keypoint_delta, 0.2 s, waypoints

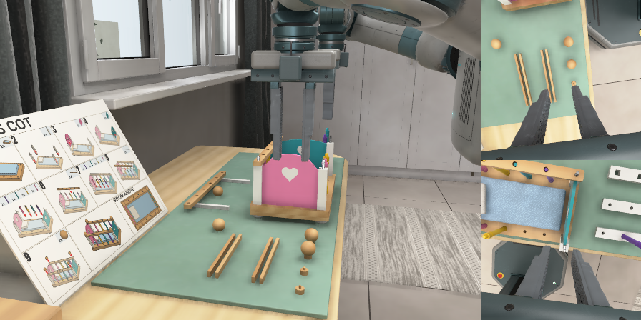R 230 164 1145, 0 100 -1, 25 1 97, 34. L 85 167 711, 0 100 0, 97 0 -25, 35. Base. Camera 374, 0 24 97, 100 0 0

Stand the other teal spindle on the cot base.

R518508585500500499502499507 L500500500500500500500500500 B500500500
